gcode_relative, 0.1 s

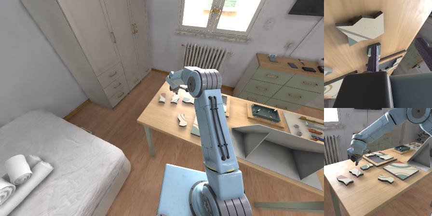R 701 221 82, 40 -16 -90, 91 6 40, 68. Base. Camera 17 201 660, 65 14 -75, 21 -98 0

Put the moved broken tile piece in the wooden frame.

G91 G1 X1.5 Y2.2 Z-0.6 A3.9 B0.8 C-7.3 S68.1
